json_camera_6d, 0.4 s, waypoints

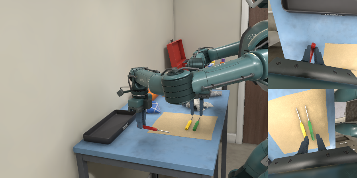R 273 102 1119, 8 96 27, 92 4 -39, 26. L 32 146 1056, 6 96 28, 55 -27 79, 14. Base. Camera 499, -7 -96 -28
{"right": {"position": [0.273, 0.102, 1.119], "rotation": [0.387, -0.278, 0.879, 0.919, 0.038, -0.393], "gripper": 0.026}, "left": {"position": [0.032, 0.146, 1.056], "rotation": [-0.830, -0.109, 0.547, 0.555, -0.268, 0.788], "gripper": 0.014}, "base": [0.000, 0.000, 0.000]}

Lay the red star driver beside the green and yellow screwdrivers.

{"right": {"position": [0.326, 0.058, 1.182], "rotation": [0.388, -0.277, 0.879, 0.919, 0.036, -0.394], "gripper": 0.031}, "left": {"position": [0.091, 0.125, 1.067], "rotation": [-0.528, -0.207, 0.824, 0.847, -0.201, 0.492], "gripper": 0.010}, "base": [0.000, 0.000, 0.000]}
